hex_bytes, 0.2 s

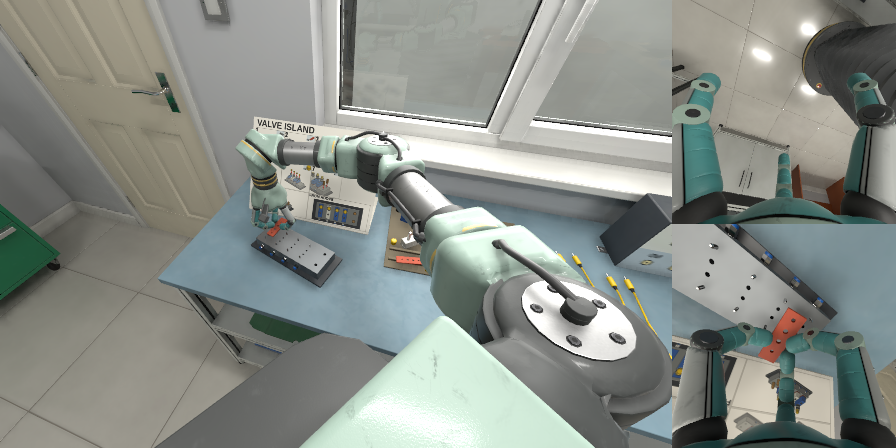R -170 542 519, 1 100 -1, -89 1 45, 16, tips 0 -23 134, 10 6 130, -10 10 132. L -435 294 -58, 0 100 0, 79 0 61, 142, tips 0 82 147, 71 -41 147, -71 -41 147. Base. Head -38 46. Camera 1392, 0 72 70, 100 0 0

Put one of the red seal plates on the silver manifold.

8308C48757FB7FD8D0FE48008008008008008008008008008037F7803800800800000800800800800800800800800800800800800800800
